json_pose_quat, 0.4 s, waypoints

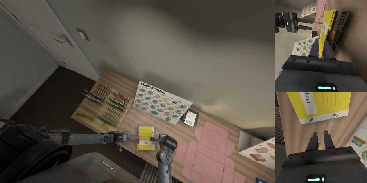R 244 -156 100, -2 4 -100, 88 47 0, 24. L 176 9 65, 47 -86 -19, -8 17 -98, 20. Base. Head 29 68. Camera 210 27 982, 33 18 -93, 48 -88 0
{"right": {"position": [0.244, -0.156, 0.100], "rotation": [0.016, -0.513, -0.858, -0.011], "gripper": 0.024}, "left": {"position": [0.176, 0.009, 0.065], "rotation": [0.159, -0.186, 0.748, -0.617], "gripper": 0.020}, "base": [0.000, 0.000, 0.000], "head": [0.499, 1.190]}

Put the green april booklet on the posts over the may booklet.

{"left": {"position": [0.200, 0.089, 0.186], "rotation": [0.216, -0.018, 0.809, -0.546]}}
